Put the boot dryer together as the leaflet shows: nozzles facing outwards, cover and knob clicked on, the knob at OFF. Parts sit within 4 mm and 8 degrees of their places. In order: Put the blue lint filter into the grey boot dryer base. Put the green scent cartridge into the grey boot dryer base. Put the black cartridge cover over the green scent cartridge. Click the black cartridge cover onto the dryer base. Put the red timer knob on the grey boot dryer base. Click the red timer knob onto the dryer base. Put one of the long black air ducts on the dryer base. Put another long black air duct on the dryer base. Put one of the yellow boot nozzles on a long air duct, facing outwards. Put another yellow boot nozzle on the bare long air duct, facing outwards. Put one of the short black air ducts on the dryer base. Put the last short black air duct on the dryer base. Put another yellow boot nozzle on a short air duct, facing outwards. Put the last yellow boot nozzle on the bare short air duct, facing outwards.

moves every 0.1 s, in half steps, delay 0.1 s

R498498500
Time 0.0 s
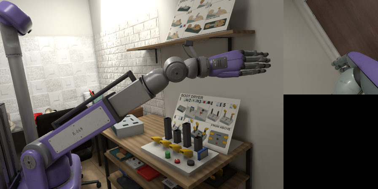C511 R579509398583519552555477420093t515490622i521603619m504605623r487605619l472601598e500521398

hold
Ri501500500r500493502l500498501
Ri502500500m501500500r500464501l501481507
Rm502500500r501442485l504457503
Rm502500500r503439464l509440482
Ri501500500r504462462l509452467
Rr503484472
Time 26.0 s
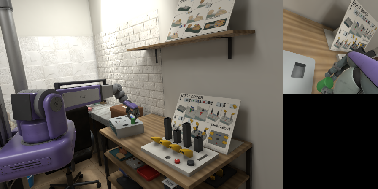C511 R472597560492600497599507491019t515529622i524563623m506564622r492528565l483531556e439542537

R445488598503474494500
R447492595505476493500
R448500589505478493500
R458512572506482495500
R472524547504488496500
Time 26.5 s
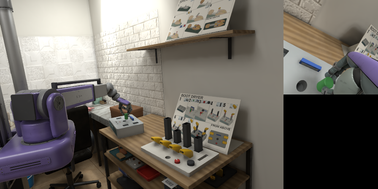C511 R457596587499600498599501515019t515529622i524563623m506564622r492528565l483531556e424543556

R486524521504492498500
R495514507
hold
hold
hold
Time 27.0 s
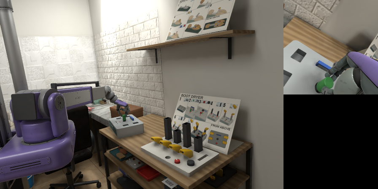C511 R454600592500600500598500520019t515529622i524563623m506564622r492528565l483531556e423547558

hold
R502502498500500504500
R502506498501502506500
R502510498t500512497r500501498
R500512498
R500508498
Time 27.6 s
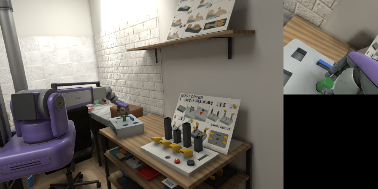C511 R454602592498600500598502519019t514529622i524563623m506564622r492528564l483531556e424548558

hold
hold
R500510498t502512496m501495499
R500522498
R500528498
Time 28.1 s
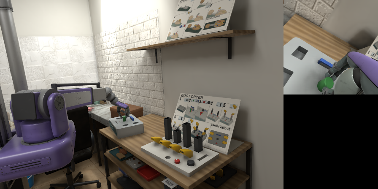C511 R454605592498600500598502519019t514530622i524563623m507565623r492528564l483531556e424551558

R500526498
R502514498
R502504498
hold
Rt503512496
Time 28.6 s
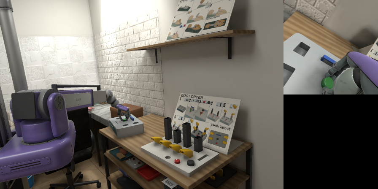C511 R454608592498600500598502519019t514529622i524563623m507564623r492528564l483531556e424554558

Rt502509497i499495499m499497499
Rt501503499i500498499m500499499r500500499
Rt499500500i500501500m500501500r500500501
R500500498t499500500r499500500
Rt499500500i500501500m500502500r500500499
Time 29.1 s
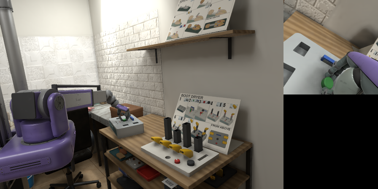C511 R454608592498600500598502519022t514528622i524564623m507564622r492528564l483531556e424554558

Rt500499500i500501500r500500499
Rt500497500i500503500m500505501r500500501
Rt500493500i500507500m500509501r500500503l500499504
Rt501489499i500510500m500514500r499501506l500500508
Rt501491500i500511500m499517500l500500505
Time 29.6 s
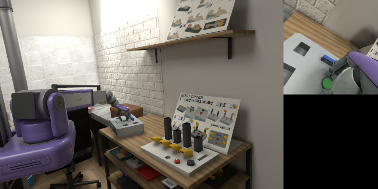C511 R454608592498600500598502519035t514521622i524571623m507572622r492528568l483531560e424554558

Rt501495500m499514500r499502508l500501508
Rm499510500r500502506l500501505
Rm500505500r500502506
Rm500502500l500501502
Rm500499501l500501504
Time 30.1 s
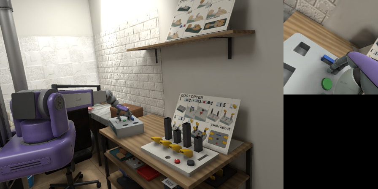C511 R454609592498600500598502519050t515516622i524578623m506585622r492531578l482532568e424554558

Rm500498501
R502496498m500497501
R503478494m500496500l500500501
R513458487m500495500
R533448465502504500500
R553454443502506500500
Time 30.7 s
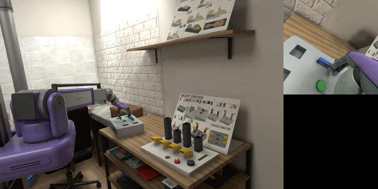C511 R458602589498600501598502518048t515516622i524578623m506580623r492532578l482532570e426548555

R566462428504508500500
R569468421504508500500
R569476417502510498500
R568480415502510498500
R566482416502510498500
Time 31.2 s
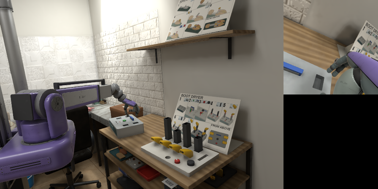C511 R475595569498600504599501510047t515516622i524578623m506579623r492532578l482532570e440542537

R566484412502510498500
R564488412500510498500
R564490412500510498500
R564492412500512498500
R564494410500512498500
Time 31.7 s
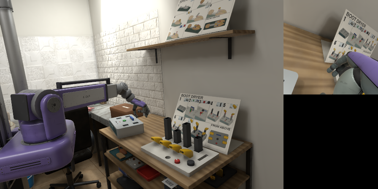C511 R490592549500600505600500502047t515516622i524578623m506579623r492532578l482532570e449540522

R562498410500512498500
R562500410498512498500
R560502410498512498500
R558502408496512498500
R554504407496512498500
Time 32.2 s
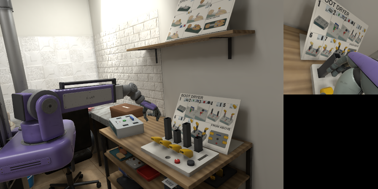C511 R508592523501600504600499491047t515516622i524578623m506579623r492532578l482532570e463540501

R551504405496514498500
R549504399496514498500
R545504397494512499500
R541506398494512501500
R539510400496514500500
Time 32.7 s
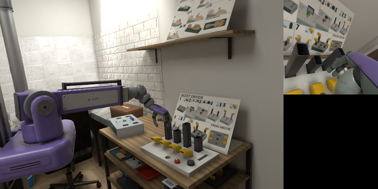C511 R520594498501600501598499480047t515516622i524578623m506579623r492532578l482532570e472541483

R539514400496514500500
R539516400496512500500
R543520402496512500500
R545526403498512500500
R546534407498512500500
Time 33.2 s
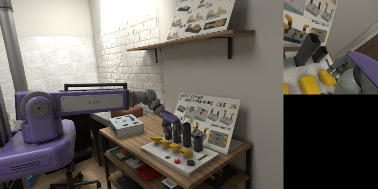C511 R531599472500600499595500469047t515516622i524578623m506579623r492532578l482532570e482545466

R546538409500512500500
R544546416500510498500
R541552422502510498500
R530554439502508500500
R522552458
